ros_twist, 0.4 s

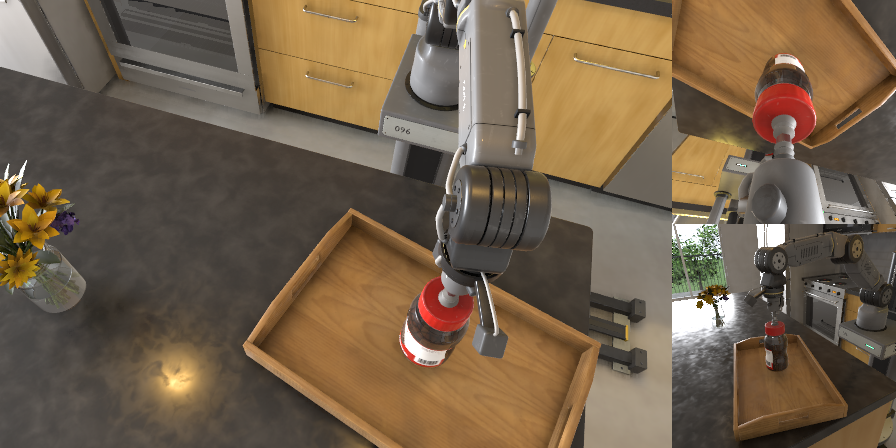R 660 97 209, 0 0 -100, 58 -81 0, 0. Base. Camera 939 32 748, -53 -16 -84, -32 95 2

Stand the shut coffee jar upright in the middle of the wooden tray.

twist: {linear: {x: 0.003, y: -0.001, z: -0.081}, angular: {x: 0.00, y: 0.00, z: 0.00}}
gripper: {position: 0.000}
cmd_vel: {linear: {x: 0.000, y: 0.000}, angular: {z: 0.000}}
